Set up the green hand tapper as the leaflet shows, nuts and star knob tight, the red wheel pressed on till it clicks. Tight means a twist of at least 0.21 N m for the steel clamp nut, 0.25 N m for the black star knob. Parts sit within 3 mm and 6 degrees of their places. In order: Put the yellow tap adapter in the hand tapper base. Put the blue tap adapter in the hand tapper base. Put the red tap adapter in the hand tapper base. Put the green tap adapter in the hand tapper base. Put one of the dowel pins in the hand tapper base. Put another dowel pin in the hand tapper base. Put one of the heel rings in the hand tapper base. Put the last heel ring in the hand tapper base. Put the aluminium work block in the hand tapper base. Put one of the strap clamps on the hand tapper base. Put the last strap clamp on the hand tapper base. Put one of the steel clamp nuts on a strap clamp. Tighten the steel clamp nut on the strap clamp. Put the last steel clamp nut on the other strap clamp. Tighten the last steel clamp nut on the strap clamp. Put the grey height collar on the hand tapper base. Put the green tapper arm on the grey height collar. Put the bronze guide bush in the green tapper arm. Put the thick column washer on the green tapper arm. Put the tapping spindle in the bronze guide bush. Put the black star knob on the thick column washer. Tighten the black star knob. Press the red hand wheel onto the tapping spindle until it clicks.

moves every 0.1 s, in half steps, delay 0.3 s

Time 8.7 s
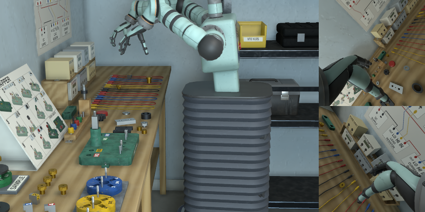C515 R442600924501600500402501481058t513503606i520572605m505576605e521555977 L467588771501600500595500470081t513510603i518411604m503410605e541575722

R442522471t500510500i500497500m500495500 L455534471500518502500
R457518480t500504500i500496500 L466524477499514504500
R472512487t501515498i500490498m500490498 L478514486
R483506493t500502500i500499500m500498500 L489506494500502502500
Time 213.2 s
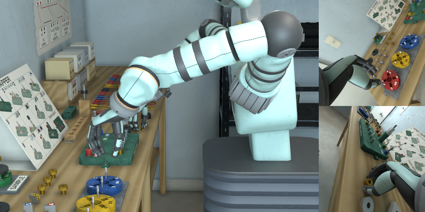C515 R475653742500600500431500428017t513524604i520552605m505554605e546564768 L467602529500600500592500460019t513477605i520445605m505445605e557536514

Rt500505499i499496499m500500499
Rt501508498
Rt500507498
Rt501506499m500499500
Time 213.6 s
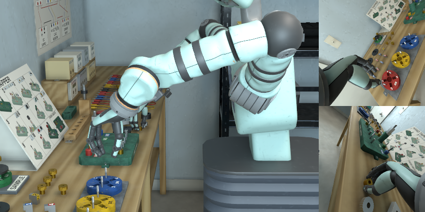C515 R475653742500600500431500428016t513522605i520552606m505550606e546564768 L467602529500600500592500460019t513477605i520445605m505445605e557536514

hold
Rm500498499
Rm500498499
hold
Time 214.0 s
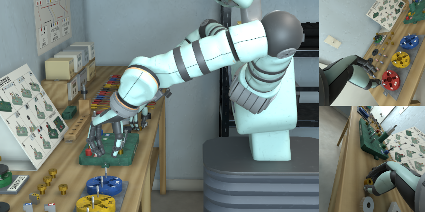C515 R475653742500600500431500428014t512525604i520551606m505552605e546564768 L467602530500600500592500460019t513477605i520445605m505445605e557536514

R502492498i499496499
R502482498t501506499
R502472500
R502466500t501506498
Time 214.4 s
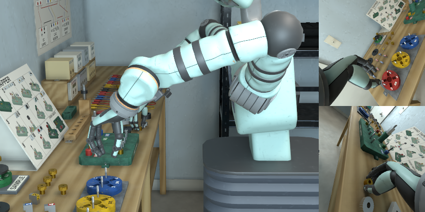C515 R475653742500600500431500428014t512525605i520551606m505551605e546564768 L467602529500600500592500460019t513477605i520445605m505445605e557536514

R498456489500506500500
R493446470500512500500i499495498
R489446449500516500500t501507498m500498499
R483456426500518500500e487482494
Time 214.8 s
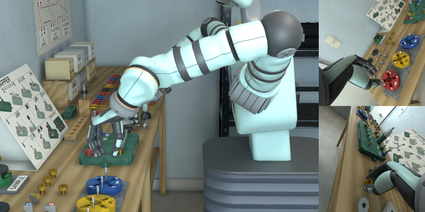C515 R475647742500600500430500428014t513525605i520551606m505551605e549561768 L467602530500600500592500460019t513477605i520445605m505445605e557536514

R478466412500520500500e467482490
R477476406498522500500e454484487
R478484409498520500500
R481490415500518500500
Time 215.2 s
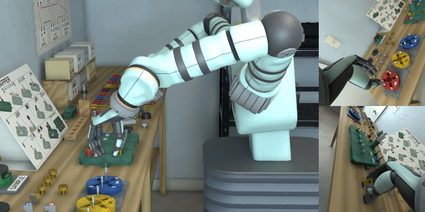C515 R472637729500600501422501438013t513525604i520551605m505551605e546556767 L467602529500600500592500460019t513477605i520445605m505445605e557536514

R485498428500516502500
R488506445500514502500
R492510464498510502500
R497512481498506502500
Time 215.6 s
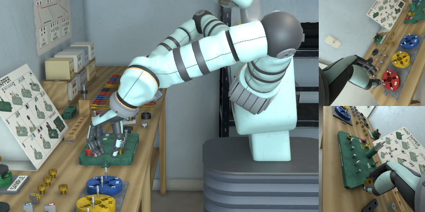C515 R467635709500600501414501449013t513525604i520551605m505551605e534556763 L467602529500600500592500460019t513477605i520445605m505445605e557536514

R499510494
R502504498
hold
hold
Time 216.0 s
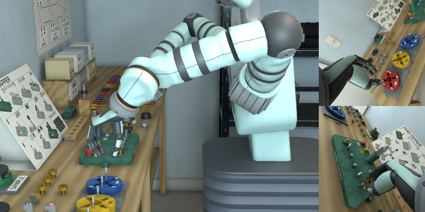C515 R465637702500600501411500455013t513525604i520551605m505551605e529558761 L467602529500600500592500460019t513477605i520445605m505445605e557536514

hold
hold
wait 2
R502502502498500500500
R502506502496500499500
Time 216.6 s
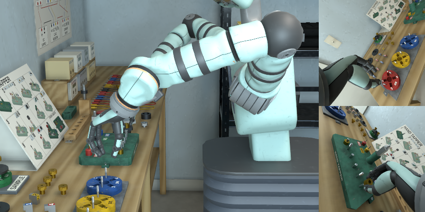C515 R465638702500600500411500455013t513525604i520551605m505551605e529558761 L467602529500600500592500460019t513477605i520445605m505445605e557536514

R502506502
R502504500
R502504500
R502502500
R502502500
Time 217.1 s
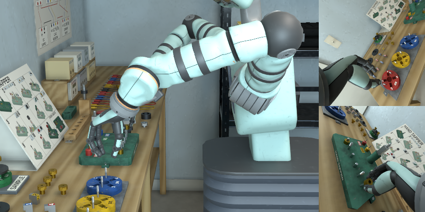C515 R465640702500600499411499455013t513525604i520551605m505551605e529559761 L467602529500600500592500460019t513477605i520445605m505445605e557536514

R502504500
hold
hold
hold
